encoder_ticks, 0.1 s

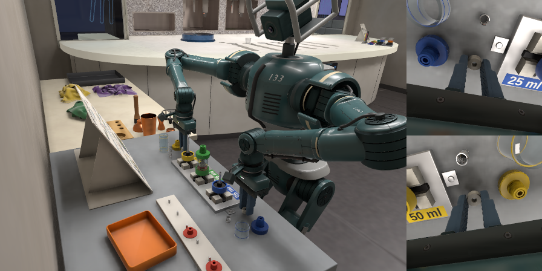R joints 99 60 -114 136 -99 75 -105, 305 -211 37, 0 0 -100, 2 -100 0, 21. L joints 103 56 -122 137 -100 71 80, 301 203 27, 0 0 -100, 1 -100 0, 21. Torso joints 391. Base. Camera 741 735 548, -44 -80 -41, -88 47 3
3174,2729,746,3600,923,2907,858,21,3222,2689,664,3603,910,2852,2963,21,391,0,0,2048

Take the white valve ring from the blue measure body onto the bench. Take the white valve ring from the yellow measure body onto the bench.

3149,2723,720,3590,879,2880,865,8,3211,2684,647,3598,886,2836,2970,8,390,0,0,2048
